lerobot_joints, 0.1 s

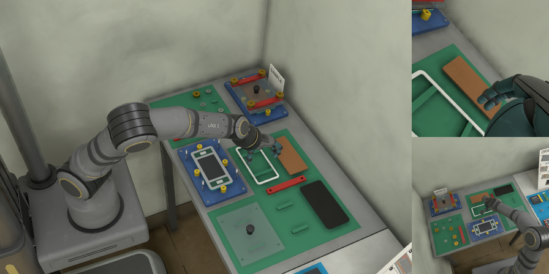R joints 49 31 53 112 -60 19 40, 541 -7 859, 0 0 -100, 100 7 0, 65, tips 13 0 104, 17 78 105, 3 79 105. Torso joints 475. Base. Camera 89 -765 1923, 23 62 -75, 94 -35 0
{"j1.pos": 49.1, "j2.pos": 30.7, "j3.pos": 52.6, "j4.pos": 111.5, "j5.pos": -59.7, "j6.pos": 19.1, "j7.pos": 39.9, "grip.pos": 81, "thumb_x.pos": 12.5, "thumb_y.pos": 0.4, "thumb_z.pos": 104.3, "index_x.pos": 17.3, "index_y.pos": 78.0, "index_z.pos": 105.0, "middle_x.pos": 3.4, "middle_y.pos": 78.8, "middle_z.pos": 105.3, "t1.pos": 475.5, "forward.pos": 0.0, "left.pos": 0.0, "turn_left.pos": 0.0}

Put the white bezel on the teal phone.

{"j1.pos": 45.8, "j2.pos": 31.2, "j3.pos": 48.3, "j4.pos": 112.0, "j5.pos": -62.9, "j6.pos": 16.7, "j7.pos": 43.4, "grip.pos": 75, "thumb_x.pos": 12.6, "thumb_y.pos": 2.4, "thumb_z.pos": 104.4, "index_x.pos": 17.3, "index_y.pos": 75.9, "index_z.pos": 105.0, "middle_x.pos": 3.4, "middle_y.pos": 78.0, "middle_z.pos": 105.3, "t1.pos": 475.5, "forward.pos": 0.0, "left.pos": 0.0, "turn_left.pos": 0.0}
